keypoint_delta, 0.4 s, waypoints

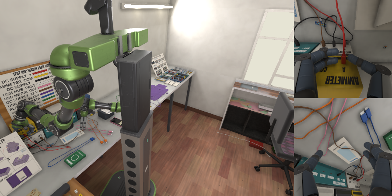R -512 855 1026, -19 97 -14, 25 -9 -96, 103, tips 0 -61 146, 12 60 147, -12 59 147. L -846 812 835, -5 100 4, -62 0 -79, 19, tips 0 19 129, 12 -18 131, -12 -18 131. Base. Camera 1757, 1 50 86, 100 -2 0

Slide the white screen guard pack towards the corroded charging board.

R432513478483497498594515547t500500500i500500500m500500500 L579464492507501501504501492t500500500i500500500m500500500 B500500500
